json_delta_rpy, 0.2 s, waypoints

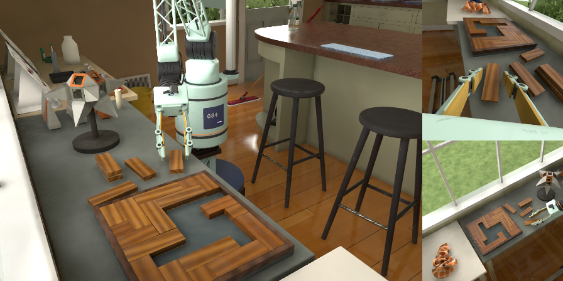R 623 -457 41, 72 -33 -60, -42 -91 0, 64. Base. Camera 1561 -887 581, -77 47 -44, 53 85 -2

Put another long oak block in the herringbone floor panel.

{"arm": {"position": {"x": -0.4, "y": -0.1, "z": 0.2}, "grip": 0.20}, "base": {"forward": 0.1, "left": 0.0, "turn_left": 0.0}}
